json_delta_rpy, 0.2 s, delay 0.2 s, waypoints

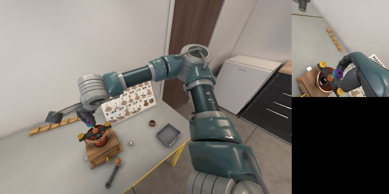R 484 0 240, 0 0 -100, 91 41 1, 25, tips 15 27 124, 23 68 125, 6 67 125, -10 43 56, -22 42 51. Base. Camera 125 -51 586, 66 -44 -61, -56 -83 0

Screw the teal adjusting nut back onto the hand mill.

{"arm": {"position": {"x": -0.3, "y": -1.3, "z": -1.4}, "rotation": {"roll": 0.0, "pitch": 0.0, "yaw": -0.1}, "grip": 0.11, "thumb": {"thumb_x": 1.1, "thumb_y": 11.2, "thumb_z": -3.0}, "index": {"index_x": -1.0, "index_y": -7.3, "index_z": -2.0}, "middle": {"middle_x": 0.0, "middle_y": -4.3, "middle_z": -1.3}, "ring": {"ring_x": -0.1, "ring_y": 0.3, "ring_z": -0.2}, "little": {"little_x": 0.5, "little_y": -0.2, "little_z": 0.5}}, "base": {"forward": -0.2, "left": 0.2, "turn_left": 0.0}}
